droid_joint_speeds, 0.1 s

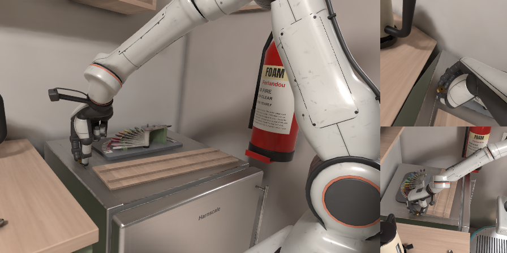R joints -22 22 103 -44 30 48, 685 216 21, 0 0 -100, 100 -6 0, 19, tips 21 44 176, 33 85 178, 8 85 178, -14 58 81, -31 58 73. Torso joints 432. Base. Camera -49 430 321, 74 -63 -24, -62 -78 11

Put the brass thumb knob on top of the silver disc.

[0.00, -0.04, 0.01, 0.04, 0.04, -0.06, 0.97, 0.000, 0.000, 0.000, 0.000, 0.000, 0.000, 0.000, 0.000, 0.000, 0.004, 0.016, -0.012, -0.005, 0.009, -0.006, 0.000, 0.000, 0.000, 0.00]
